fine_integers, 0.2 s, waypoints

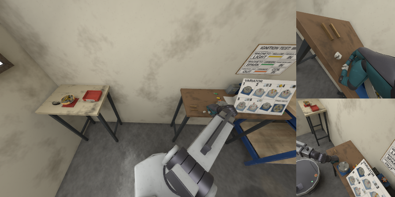R 436 -463 1, 1 -20 -98, 100 6 0, 1, tips 18 32 104, 18 61 104, 7 34 81, -8 30 73, -17 31 64. Base. Camera 30 158 760, 65 -9 -75, -14 -99 0
43641,-46308,111,20484,21707,-2110,84,1822,3172,10404,1837,6150,10441,683,3363,8112,-838,2980,7339,-1702,3053,6437,0,0,0

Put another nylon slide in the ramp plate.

43639,-46311,100,20482,21707,-2110,55,1722,3419,10269,1871,5788,10247,683,3263,7712,-838,2880,6939,-1602,3053,6237,0,2,0
